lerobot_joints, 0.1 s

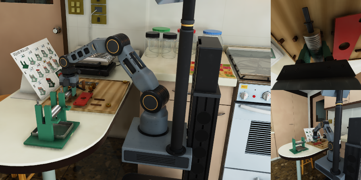R joints 17 35 84 0 62 -108, 557 -152 804, -1 0 -100, -100 -2 1, 36. Torso joints 320. Base. Camera -53 1248 1436, 15 -91 -38, -98 -18 2
{"j1.pos": 17.0, "j2.pos": 34.5, "j3.pos": 83.9, "j4.pos": -0.1, "j5.pos": 61.8, "j6.pos": -108.0, "grip.pos": 38, "t1.pos": 319.8, "forward.pos": 0.0, "left.pos": 0.0, "turn_left.pos": 0.0}

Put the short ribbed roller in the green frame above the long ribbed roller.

{"j1.pos": 15.5, "j2.pos": 29.8, "j3.pos": 83.4, "j4.pos": 0.1, "j5.pos": 66.4, "j6.pos": -106.6, "grip.pos": 0, "t1.pos": 320.2, "forward.pos": -0.1, "left.pos": 0.0, "turn_left.pos": 0.0}
